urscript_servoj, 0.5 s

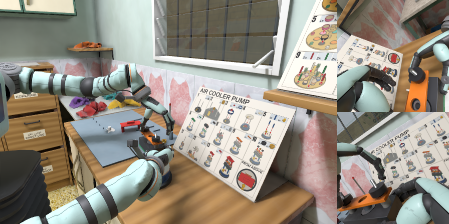R joints 44 41 -30 81 127 -46 29, 583 -97 130, -19 95 -26, 98 20 0, 39, tips 13 15 104, 19 67 106, 3 67 106. L joints 83 21 -49 75 77 -94 65, 599 -50 178, 0 0 -100, -91 42 0, 77, tips 17 14 101, 18 -75 106, 4 -75 105. Torso joints 249. Base. Camera 493 -707 464, 20 93 -32, 98 -21 -1
servoj([0.7684, 0.7232, -0.5167, 1.4159, 2.2123, -0.8095, 0.5049]) # right
rq_move(130) # right
set_thumb([0.013, 0.015, 0.104]) # right
set_index([0.019, 0.067, 0.106]) # right
set_middle([0.003, 0.067, 0.106]) # right
servoj([1.4534, 0.3666, -0.8514, 1.3069, 1.3448, -1.6396, 1.1409]) # left
rq_move(11) # left
set_thumb([0.017, 0.014, 0.101]) # left
set_index([0.018, -0.075, 0.106]) # left
set_middle([0.004, -0.075, 0.105]) # left
set_torso([0.249])
set_base([0.000, 0.000, 0.0000])

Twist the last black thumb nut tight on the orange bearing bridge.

servoj([0.7683, 0.7225, -0.5150, 1.4114, 2.2172, -0.8142, 0.5037]) # right
rq_move(177) # right
set_thumb([0.018, 0.053, 0.088]) # right
set_index([0.017, 0.040, 0.098]) # right
set_middle([0.003, 0.054, 0.103]) # right
servoj([1.3817, 0.4845, -0.8468, 1.5466, 1.3954, -1.7250, 1.2512]) # left
rq_move(64) # left
set_thumb([0.012, -0.003, 0.104]) # left
set_middle([0.004, -0.076, 0.105]) # left
set_base([0.000, 0.000, -0.0008])
